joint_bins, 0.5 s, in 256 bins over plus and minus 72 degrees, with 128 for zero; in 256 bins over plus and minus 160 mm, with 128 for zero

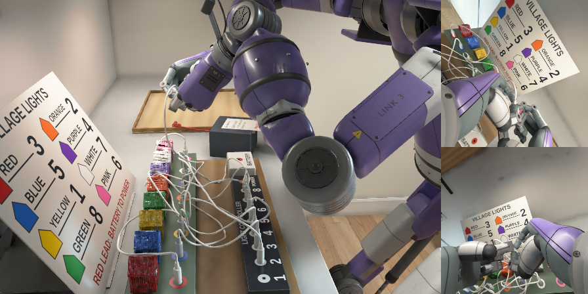R joints 125 56 -115 130 14 -39 151, 505 -43 214, 20 80 -57, 97 -24 0, 1, tips 18 34 106, 19 56 107, 6 45 63, -10 43 56. L joints 74 17 -47 123 28 -101 152, 509 -45 225, 42 -79 -45, -46 -61 65, 0, tips 18 -35 107, 19 -56 108, 6 -43 65, -10 -41 57. Torso joints 424. Base. Camera 463 771 465, -4 -92 -40, -100 5 -1

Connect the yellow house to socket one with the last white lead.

128 128 128 128 128 128 128 56 127 116 129 126 141 129 128 127 133 128 127 132 128 128 128 128 128 128 128 0 128 128 128 128 129 128 128 127 127 128 128 127 128 128 128 128
